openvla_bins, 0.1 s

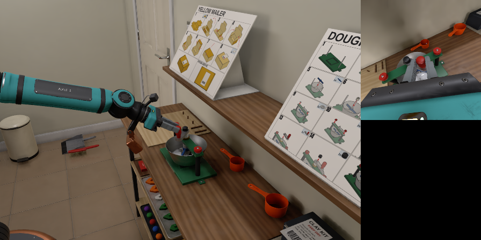R -19 29 1104, 87 39 30, 11 45 -89, 23. Base. Camera 722, -2 -89 -45

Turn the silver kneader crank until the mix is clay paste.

126 121 143 128 128 128 40 128 128 128
